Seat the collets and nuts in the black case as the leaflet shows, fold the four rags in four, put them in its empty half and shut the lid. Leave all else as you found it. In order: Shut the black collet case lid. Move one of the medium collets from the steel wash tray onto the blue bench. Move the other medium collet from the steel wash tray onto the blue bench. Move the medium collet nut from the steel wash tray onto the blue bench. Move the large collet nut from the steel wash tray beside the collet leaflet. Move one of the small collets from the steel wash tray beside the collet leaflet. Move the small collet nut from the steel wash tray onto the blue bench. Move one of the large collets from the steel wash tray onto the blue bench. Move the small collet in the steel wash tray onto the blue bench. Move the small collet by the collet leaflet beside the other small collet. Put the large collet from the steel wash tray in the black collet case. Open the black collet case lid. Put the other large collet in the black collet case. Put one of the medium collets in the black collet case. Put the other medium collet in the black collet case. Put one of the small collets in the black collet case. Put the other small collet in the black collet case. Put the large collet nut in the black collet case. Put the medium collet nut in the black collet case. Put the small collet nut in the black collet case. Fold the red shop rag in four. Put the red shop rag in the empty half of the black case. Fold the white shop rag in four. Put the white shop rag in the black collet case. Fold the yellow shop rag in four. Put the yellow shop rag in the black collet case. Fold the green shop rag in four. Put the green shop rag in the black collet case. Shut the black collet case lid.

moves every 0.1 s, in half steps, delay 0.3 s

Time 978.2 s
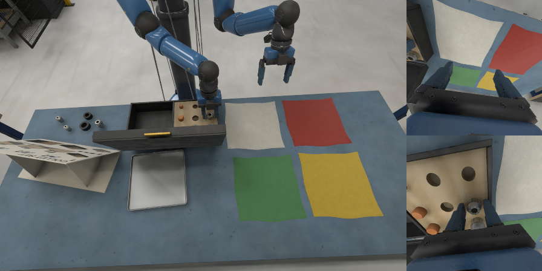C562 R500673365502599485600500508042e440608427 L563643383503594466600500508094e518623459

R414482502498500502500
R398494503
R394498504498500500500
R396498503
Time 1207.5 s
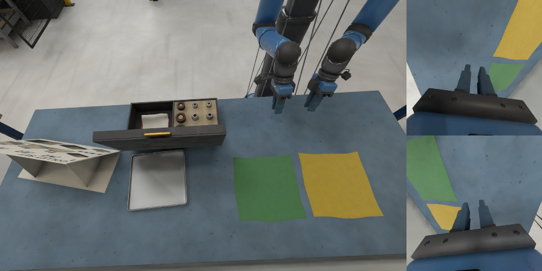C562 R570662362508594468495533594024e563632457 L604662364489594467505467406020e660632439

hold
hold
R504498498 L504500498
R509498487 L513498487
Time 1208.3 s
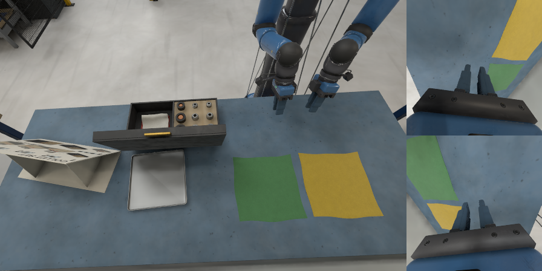C562 R571662359508594468495532594024e562633453 L606662361490594468505468405020e660632438

R542492427506502500503 L560492427504502494510
R544490425506502500500 L562492425504500494500
R544488425506502500500 L562490425504500494503
R544488423506502500500 L560490427506500495500
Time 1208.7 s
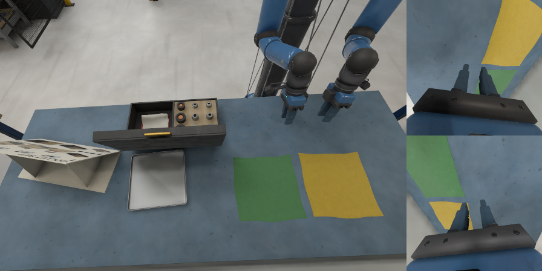C562 R579660345507596472497528596032e564633435 L617660346493596471503472404030e658630429

R544488423506504500505 L560490427506500495503
R542488423506502502500 L560488425506500495500
R540486425508502503503 L558486422508500495504
R540482425514502503500 L554482424512500497500
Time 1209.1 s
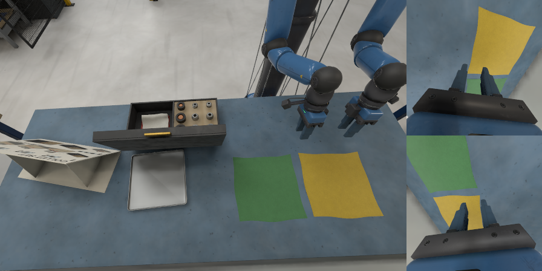C562 R589658327506597477499523597037e569629414 L631658329496597476502476403036e658626415

R536478427516500503503 L552478426514500497503
R534478433516500503500 L548478428516500497500
R531480438514500503500 L544480433516500499500
R526482446512500503500 L539480443512500499500
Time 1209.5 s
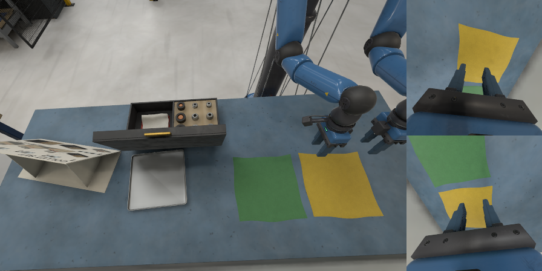C562 R599654309503599488499512599043e576618393 L645654310499599487501487401043e659615397

R522484456510500501503 L534482453510500499503
R517486465508500501500 L527486462508500499500
R512490473506500502500 L518488471506500498500
R507494487 L509494485
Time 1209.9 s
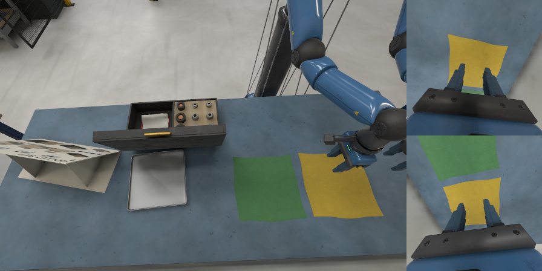C562 R604651298501600497499503600046e582603376 L652651299500600497501497400046e662600380

hold
R500498500 L500500502500500500500
hold
hold
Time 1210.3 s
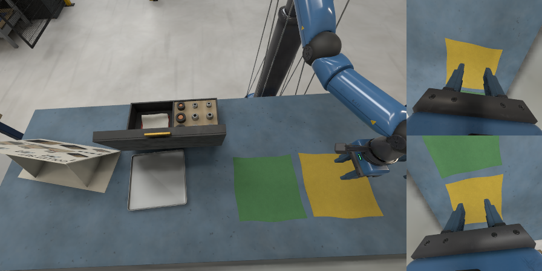C562 R606650294500600500499500600046e584596371 L655650295500600500501500400046e663592374

hold
R500508500e498508500 L500506500e500508500
R500518500e498520500 L500518500e500520500
R500530502e500532500 L500530500e500532500
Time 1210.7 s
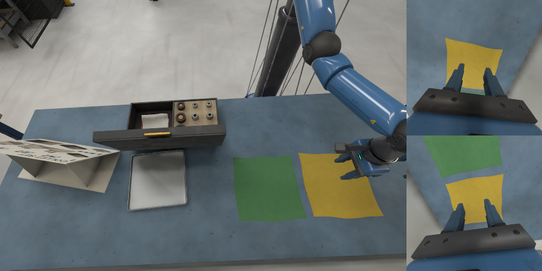C562 R606650294500600500499500600046e584596371 L655650295500600500501500400046e663592374

R500540502e500538500 L500540500e500538500
R500552500e498540500 L500550500e500540500
R500548500e498540500 L500548500e500542500
R500542500e498540500 L500542500e500542500
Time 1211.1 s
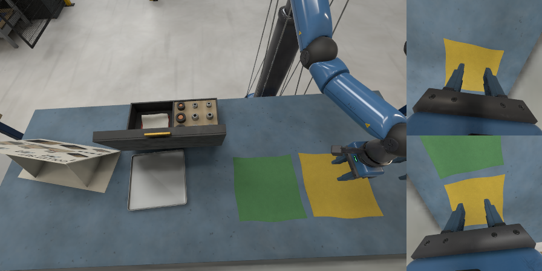C562 R606656294500600500499500600046e584603371 L655656295500600500501500400046e663598374

R500538500e500540500 L500538502e500542500
R500538502e500540500 L500538502e500542500
R500538500e500540500 L500538500e500540500
R500538500e500540498 L500538500e500540500
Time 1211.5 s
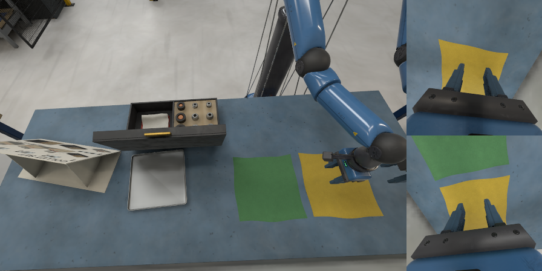C562 R606667294500600500499500600046e584612371 L655667295500600500501500400046e663608374

R500538500e500540500 L500538500e500542500
R500540500e500540500 L500540500e500542500
R500540502e500540500 L500540502e500542500
R500536502e500538500 L500538502e500540500
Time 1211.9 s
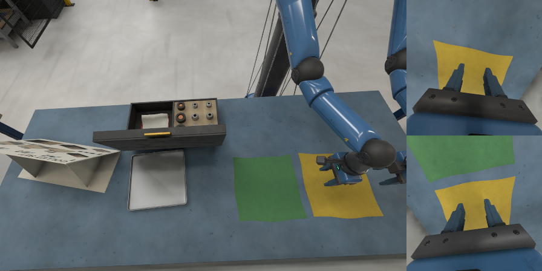C562 R606676294500600500499500600046e584621371 L655676295500600500501500400046e663617374

R500532500e500538500 L500532500e500538500
R500524500e500538498 L500524500e500538500
R500512500e500522498 L500512500e500524500
hold
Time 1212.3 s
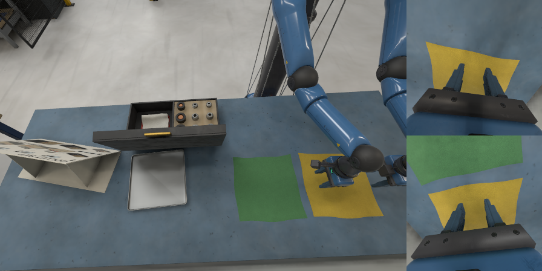C562 R606685294500600500499500600046e584630371 L655685295500600500501500400046e663626374

hold
hold
hold
R500518502 L498516502
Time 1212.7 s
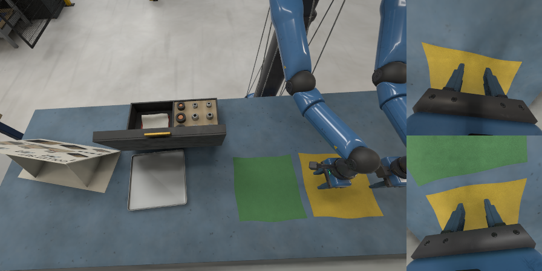C562 R606686294500600500499500600046e584632371 L655686295500600500501500400046e663628374

R498534502 L498534502500498500500
R498540500 L500540502
R500536500500500498500 L500536500
R500528502 L500528500
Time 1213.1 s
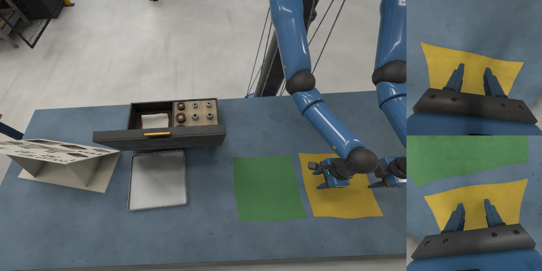C562 R606690294500600500499500600046e584633371 L655690295500600500501500400046e663629374

R500520502 L500518502
R500510500500498500500 L500508502
hold
hold
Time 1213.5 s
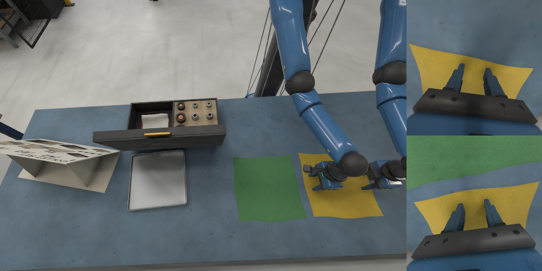C562 R606696294501600500499500600046e583633371 L655696295500600500502500400046e663628374

hold
R500506500500500500490 L500506500502498500490
R500506500500500500490 L500506500502498500490
R500506500502500500490 L500506500500500500490
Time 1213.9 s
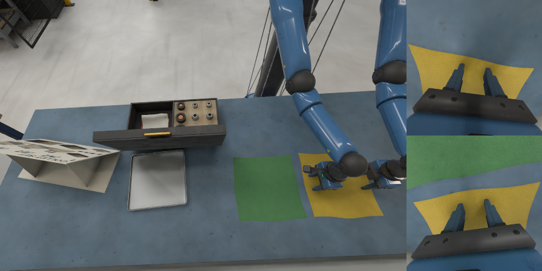C562 R606696294500600500498500600046e583632371 L655696295500600500502500400046e663628374

hold
R500506502500500500500 L500506500502500500503
R498506502500500500503
L500506500500500502500
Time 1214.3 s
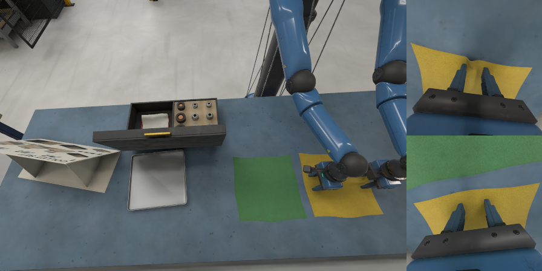C562 R606696294500600500498500600036e584632370 L655696295500600500502500400036e663628374

hold
hold
R500506502502500500490 L500506502502500500490
R500506502502500500490 L500506502502500500490
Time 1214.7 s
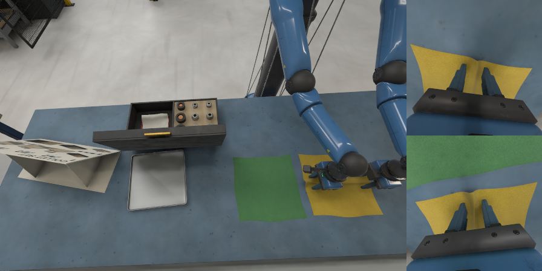C562 R606696294500600500498500600038e583632371 L655696295500600500502500400039e663628374

R500506500500500500490 L500506500500500500490
hold
R500506502500500500504 L500506502502500500503
hold
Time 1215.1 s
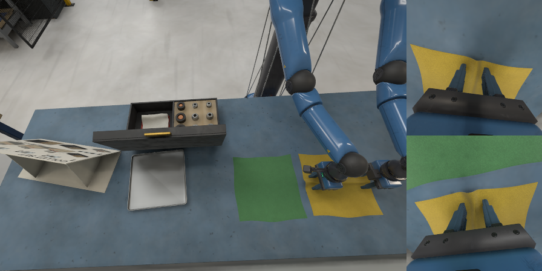C562 R606696294500600500498500600028e583632371 L655696295500600500502500400029e663628374

R500506502502500500500
R500506502502500500490 L500506500500500500490
R500506500500500500490 L500506500500500500490
R500506500500500500490 L500506502500500500490
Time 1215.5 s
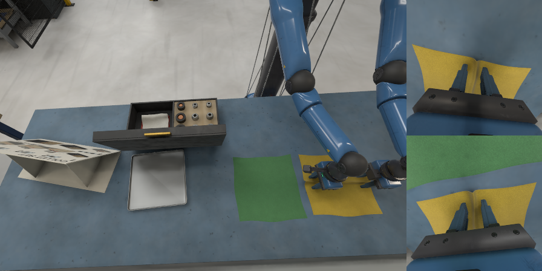C562 R606696294500600500498500600032e583632371 L655696295500600500502500400032e663627374

hold
hold
L500506500502500500503
R500506502502500500493 L500506500502500500494
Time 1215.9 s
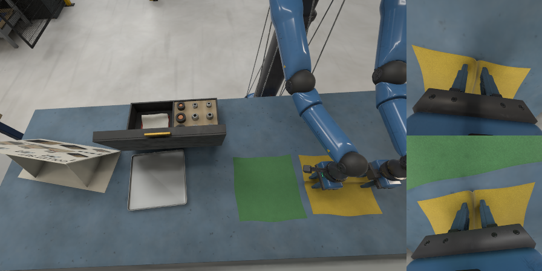C562 R606696294500600500498500600023e583632371 L655696295500600500502500400022e663628374

L500506500500500502490
L500506500500500502490
R500506500500500500504 L502506500500500500490
hold
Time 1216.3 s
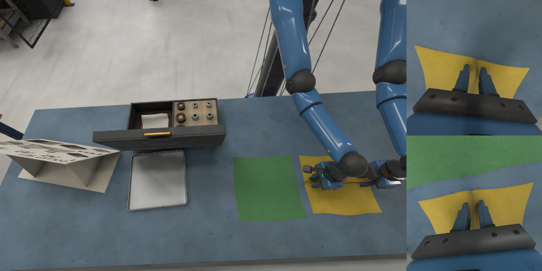C562 R606696294500600500498500600023e584632371 L655696295500600500502500400025e663628374

L500506500502500500503
R500506502500500500492 L500506500502500500492
R498506502500500500492 L500506500500500500491
R500506500502500500492 L500506500500500500491
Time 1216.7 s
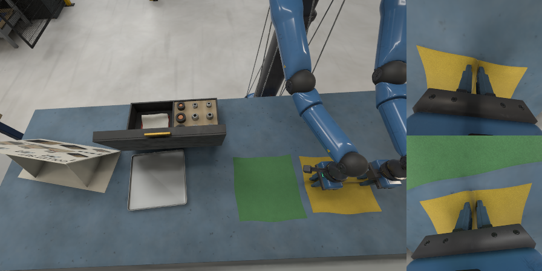C562 R606696294500600500498500600016e584632371 L655696295500600500502500400018e663628374

R500506500 L500506500502500500492
R500506500500500500493 L500506500502500500495
hold
hold
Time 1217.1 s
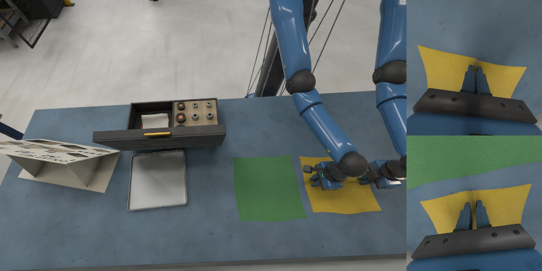C562 R606696294500600500498500600006e584632370 L655696295500600500502500400008e663627374

R498506502502500500495
hold
hold
hold
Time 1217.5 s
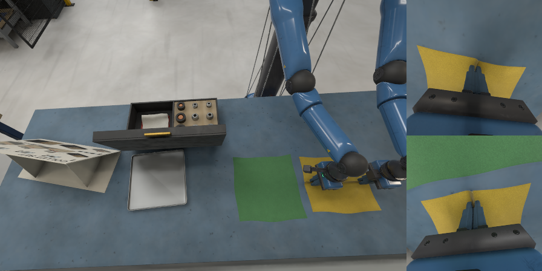C562 R606696294500600500498500600002e584632371 L655696295500600500502500400003e663627374

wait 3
R500504500 L500502502
R500494500e500488502 L500492502e502492504
R500480500e500474502 L500478500e502476502
R500462502e500466502 L500462500e502466502
R500450504e498464502 L500450502e502464502
